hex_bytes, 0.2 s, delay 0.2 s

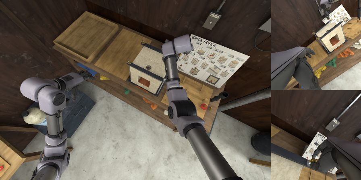R 281 624 496, 2 100 3, 64 -3 76, 4, tips 16 33 125, 21 59 126, 5 45 66, -12 42 58, -27 39 53. L -271 573 234, 0 100 0, -50 0 -87, 96, tips 15 25 117, 27 -118 116, 5 -119 117, -17 -119 114, -42 -113 95. Base. Head 0 68. Camera 934, 0 93 37, 100 0 0

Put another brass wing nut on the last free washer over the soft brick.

8017FF802800800800FFF800800800800800800800800800800800800800800800800800800800800800000800800800800800800800800800800800800800800800800800800800800
